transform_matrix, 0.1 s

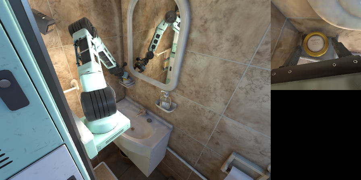R 693 263 1089, 67 24 -70, 34 -94 0, 86. Camera 46 -500 1651, 58 58 -57, 71 -71 0
matrix: 0.663 0.338 0.668 0.693 0.237 -0.941 0.240 0.263 0.710 -0.001 -0.704 1.089; gripper: 0.086

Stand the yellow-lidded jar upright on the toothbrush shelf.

matrix: 0.668 0.337 0.663 0.661 0.241 -0.941 0.236 0.251 0.704 0.002 -0.710 1.115
